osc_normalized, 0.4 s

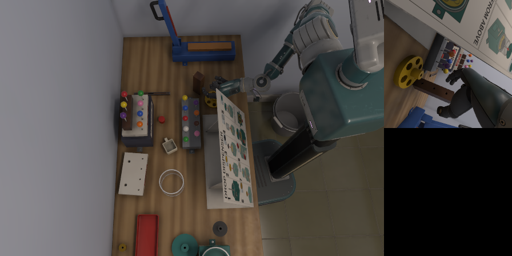R 304 -305 113, 56 -74 -37, 80 60 0, 66, tips 15 6 125, 23 87 125, 7 87 125, -10 40 66, -22 39 59. Camera 514 282 1268, -7 -33 -94, -98 19 1

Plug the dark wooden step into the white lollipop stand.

[0.088, -0.031, -0.125, -0.042, -0.031, 0.099, -0.36, 0.000, 0.000, 0.000, 0.000, 0.000, 0.000, 0.000, 0.000, 0.000, 0.000, 0.000, 0.000, 0.000, 0.000, 0.000]
